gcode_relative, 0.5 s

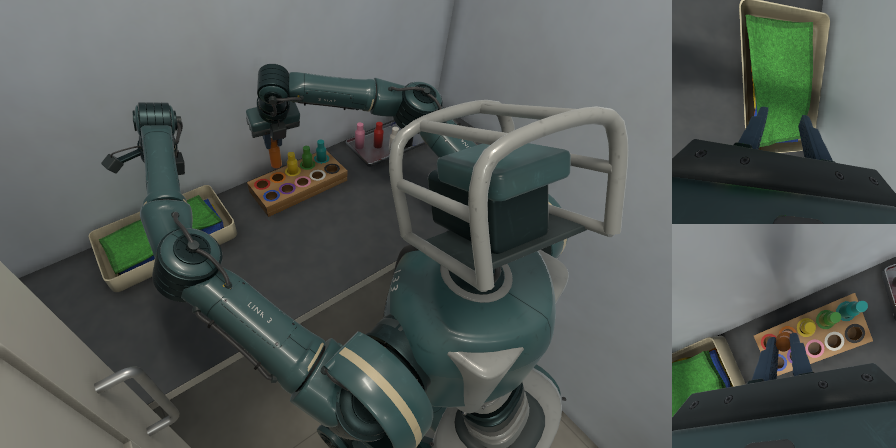R 617 -98 155, 35 -14 -93, -40 -92 -1, 18. L 648 189 154, 23 14 -96, 91 -39 16, 44. Base. Camera -73 391 781, 47 -47 -75, -72 -69 -2

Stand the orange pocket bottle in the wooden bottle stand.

T1 G91 G1 X0.6 Y0.3 Z-34.0 A-0.2 B0.1 C0.0 S12.2
